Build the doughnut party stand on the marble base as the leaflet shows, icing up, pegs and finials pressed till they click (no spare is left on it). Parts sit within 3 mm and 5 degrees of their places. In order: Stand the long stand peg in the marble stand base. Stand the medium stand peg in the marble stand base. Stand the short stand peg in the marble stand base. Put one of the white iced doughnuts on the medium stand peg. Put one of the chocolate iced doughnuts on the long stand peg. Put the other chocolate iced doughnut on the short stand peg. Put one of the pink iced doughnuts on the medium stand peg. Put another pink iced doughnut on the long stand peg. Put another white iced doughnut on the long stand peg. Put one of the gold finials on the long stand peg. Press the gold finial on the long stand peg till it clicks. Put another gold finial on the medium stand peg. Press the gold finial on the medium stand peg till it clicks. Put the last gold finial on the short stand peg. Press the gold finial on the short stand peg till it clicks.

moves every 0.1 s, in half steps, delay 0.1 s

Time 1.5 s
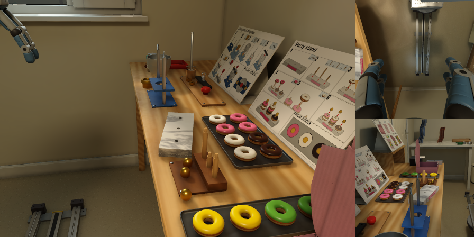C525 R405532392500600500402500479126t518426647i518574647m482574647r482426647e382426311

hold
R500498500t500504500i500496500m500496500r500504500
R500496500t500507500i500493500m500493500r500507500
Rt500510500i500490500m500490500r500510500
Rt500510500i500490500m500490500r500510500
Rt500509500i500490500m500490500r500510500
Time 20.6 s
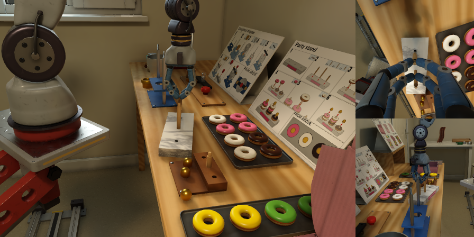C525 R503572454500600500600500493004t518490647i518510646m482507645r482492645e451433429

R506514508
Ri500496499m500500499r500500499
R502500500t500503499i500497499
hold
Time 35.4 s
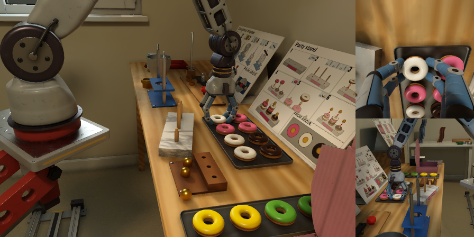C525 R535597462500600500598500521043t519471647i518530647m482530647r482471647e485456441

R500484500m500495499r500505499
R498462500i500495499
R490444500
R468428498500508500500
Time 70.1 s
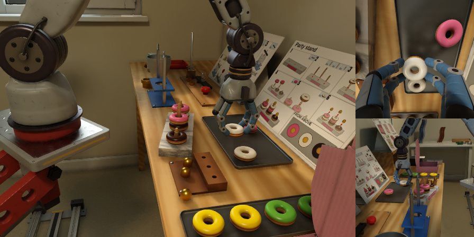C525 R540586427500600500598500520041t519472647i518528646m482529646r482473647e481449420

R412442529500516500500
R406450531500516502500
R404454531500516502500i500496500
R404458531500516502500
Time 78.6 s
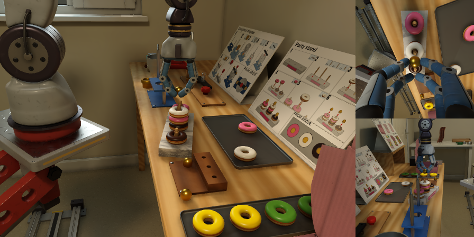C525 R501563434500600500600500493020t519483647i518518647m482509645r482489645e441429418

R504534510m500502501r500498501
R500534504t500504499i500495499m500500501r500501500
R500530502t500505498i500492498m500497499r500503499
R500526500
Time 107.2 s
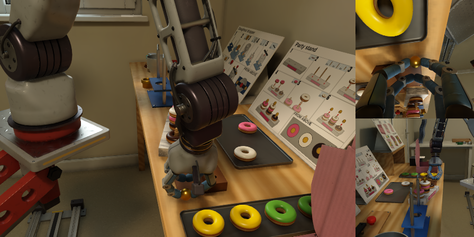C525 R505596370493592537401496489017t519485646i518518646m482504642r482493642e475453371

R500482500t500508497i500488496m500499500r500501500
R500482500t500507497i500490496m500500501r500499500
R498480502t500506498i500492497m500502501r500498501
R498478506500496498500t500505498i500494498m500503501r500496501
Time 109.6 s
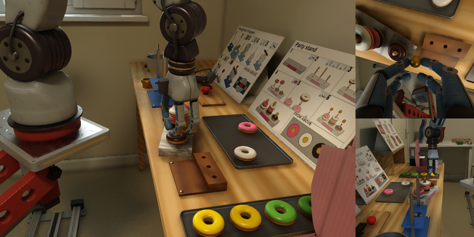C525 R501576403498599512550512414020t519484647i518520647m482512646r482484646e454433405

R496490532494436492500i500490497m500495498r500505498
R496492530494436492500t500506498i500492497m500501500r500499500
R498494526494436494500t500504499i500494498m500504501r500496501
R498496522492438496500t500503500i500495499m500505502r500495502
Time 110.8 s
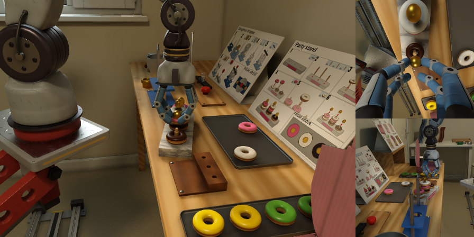C525 R499574414500600501600500493020t519484647i518520646m482513646r482484646e449431412

R500526506
R500534506t500506498i500491497m500496498r500504499
R500532502m500498499
R500528500i500492498m500499500r500501500
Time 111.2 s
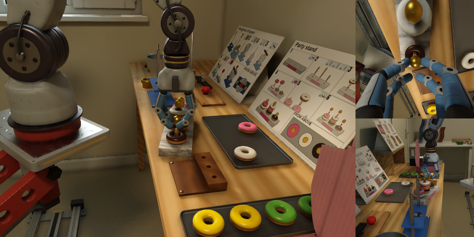C525 R499579415500600501600500493019t519484647i518519646m482508644r482488644e453433413

R500522500t500505499i500493498m500501501r500499500
R500514500t500504499i500494498r500498501
Rt500503499i500495499m500502501r500497501
Ri500496499m500503501r500497501
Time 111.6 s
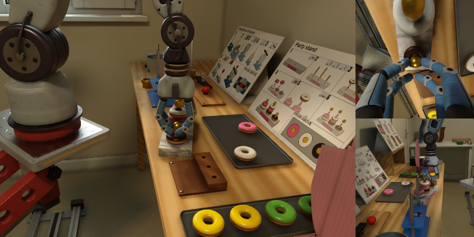C525 R500583415500600501600500493019t519484647i518519646m482509644r482488644e458435413

Rt500503499i500497499m500503501r500497501
Rt500502499i500497499m500503501r500497501
R500504500
R500506500i500498499
R500506500t500501500i500499500m500499500r500501500
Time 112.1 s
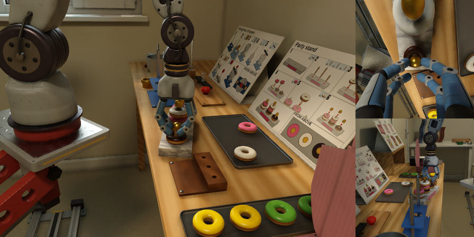C525 R500583415500600501600500493020t519484647i518520646m482512646r482484646e459435413

Rt500500501i500501500
R500502500t500499500m500500499r500500499
Ri500501500m500501500r500499500
Rt500499499i500501500m500502500r500498500
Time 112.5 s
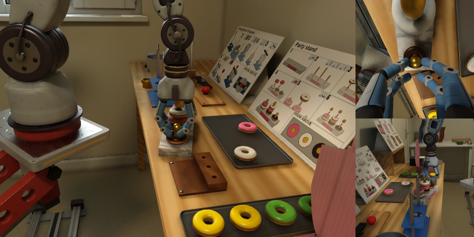C525 R499584415500600501600500493022t519483648i518521647m482511645r482485646e460435413

Rt500497500i500503500m500504500r500496500
Rr500498500
Rt500497500i500502500m500505500r500498500
Rt500499500i500499500m500505501r500499501
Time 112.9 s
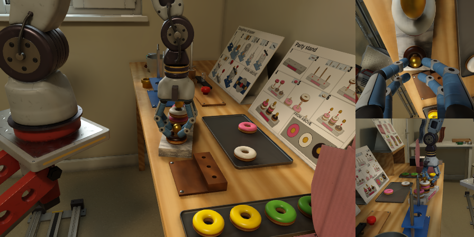C525 R499584415500600501600500493027t519480647i518523647m482515645r482482646e460435413

R500498500r500498501
R500490500i500497500m500503501
R502482500t500503500i500498500m500500501r500501500
R502484500t500506500i500496500m500496501r500505500
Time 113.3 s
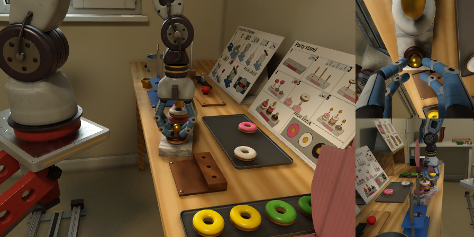C525 R499584415500600501600500493027t519479647i518522647m482519646r482480646e459435413

R502490500t500506500i500493500
Rt500506500m500495500r500505500
Rt500505500i500495500m500494500r500505500
Rt500501500i500495500r500505500
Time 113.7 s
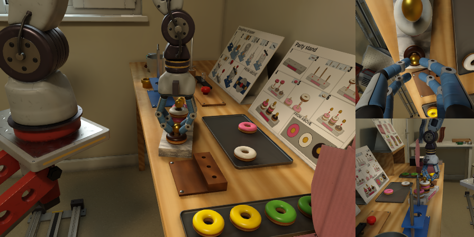C525 R500581415500600501600500493015t519485647i518516647m482516647r482485646e456434413

Rt500507497i500491497m500491497r500508497
R498506500i500491496m500493496
R498514500t500509496i500490496m500493496r500506497
R496520500
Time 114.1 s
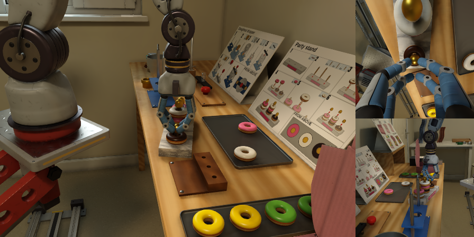C525 R500581415500600501600500493011t519487647i518514647m482507645r482492645e457434413

R496524500t500508498m500497499
R496524498
hold
hold
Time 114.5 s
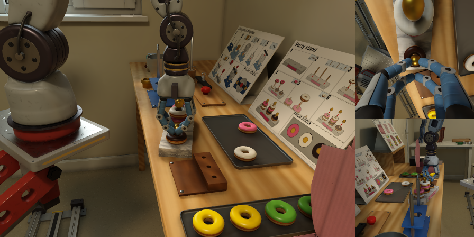C525 R500583415501600502600499493012t519487646i518516646m482506644r482493644e458434413

R498518500496500502500
hold
hold
R500512500t500506498i500491498m500498499
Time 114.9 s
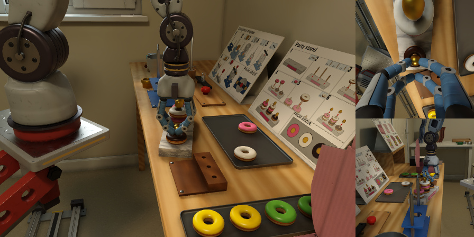C525 R500583415501600502600499493013t519487647i518516646m482506644r482493644e458435413

R502508500t500502500i500497500m500499500r500501500
R502510500t500499500i500501500m500501500r500499500
R500514500
R500516500i500501500m500501500r500499500
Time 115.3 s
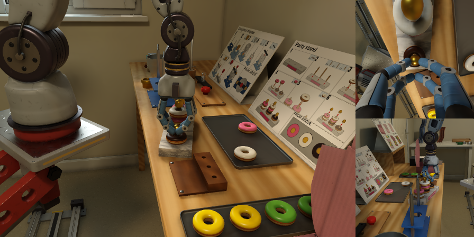C525 R500583415500600501600500493015t519486647i518516646m482507644r482492644e458435413

R500512498t500501499m500501500r500498500
Rt500499499i500501500m500503500r500497500
Rt500495499i500505500m500510501r500491501
Rt500494499i500507500m500511502r500490502
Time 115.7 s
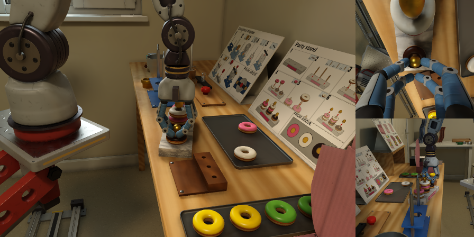C525 R500585414500600500600500493021t519483647i518520646m482508644r482491644e460436413

Rt500496500i500505500m500510502r500491502
Rt500499500i500501500
Ri500498500
Rt500501500i500499500m500499500r500501500
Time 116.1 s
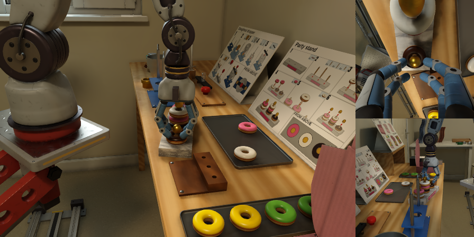C525 R500585414500600500600500493032t519478646i518525646m482519646r482481646e460436413

Rt500505500i500496500m500497500r500503500
Ri500496500
Rt500504500i500496500
Ri500496500
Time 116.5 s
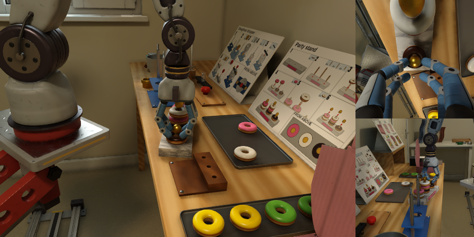C525 R500585414500600500600500493023t519482647i518521646m482517646r482483646e460436413

Ri500499500
Rt500504498i500495498m500495498r500505498
hold
Rt500504499m500495499r500505499
Ri500496499
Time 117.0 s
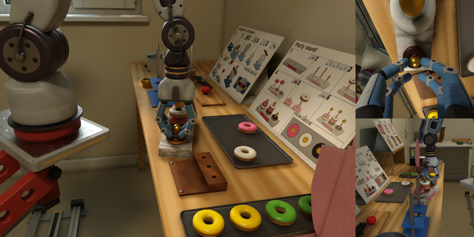C525 R500585414500600500600500493020t519483646i518519646m482514645r482486645e461436413

hold
R500492500
R500488500
R500488500
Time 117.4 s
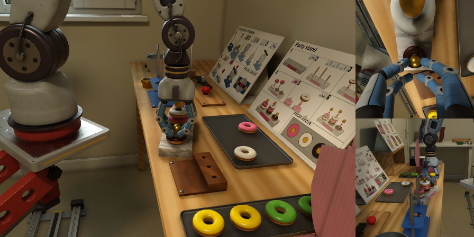C525 R500584414500600500600500493020t519483647i518519646m482511645r482489645e460435413

Rt500505499i500494499m500499500r500501500
Ri500495499
Ri500497499
R500498500t500503499i500498499m500501500r500499500
R500486500t500501500i500499500m500501500r500499500
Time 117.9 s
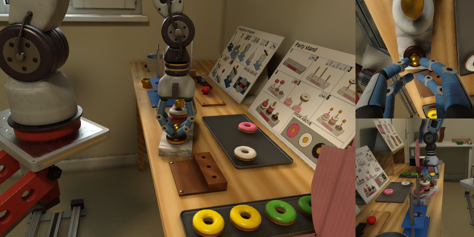C525 R500583414500600500600500493018t519484647i518518646m482511645r482489645e458435413

R500468500t500499500i500501500
R500446500m500501500r500499500
R500432500t500495500i500505501m500507501r500493501
R500424500t500493500i500508500m500511501r500489501
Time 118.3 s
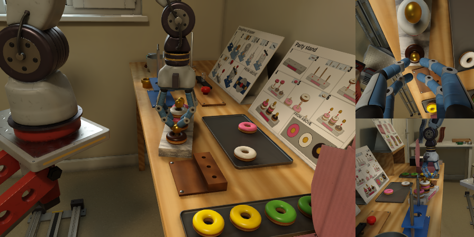C525 R500575414500600500600500493019t519483647i518518646m482512645r482488645e452432413

R500424500t500490500i500511500m500514501r500486501
R500438500t500489500i500512500m500514501r500486501
R500458500t500490500i500511501m500512501r500488501
R500480500i500507500
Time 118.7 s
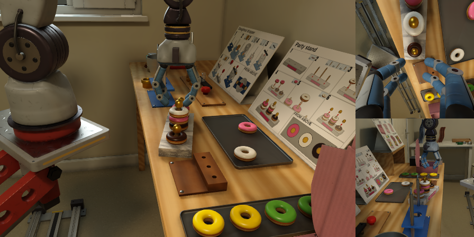C525 R500561414500600500600500493042t519472647i518530646m482527646r482473646e437428412

Ri500503500
Ri500499500
hold
hold
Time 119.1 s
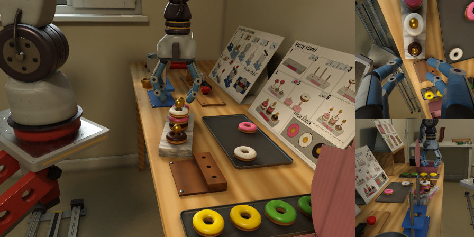C525 R500559414500600500600500493051t519467647i518534647m482532647r482468647e434428412

hold
hold
hold
hold
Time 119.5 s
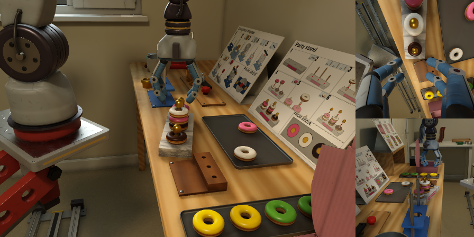C525 R500559414500600500600500493050t519467647i518533647m482532647r482468647e435428412

hold
hold
hold
hold
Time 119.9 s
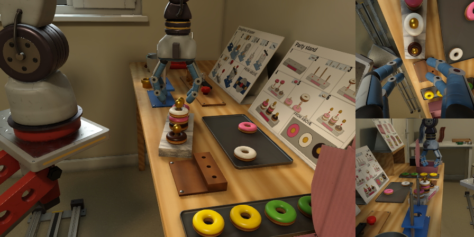C525 R500559414500600500600500493050t519467647i518533647m482532647r482468647e435428412

done
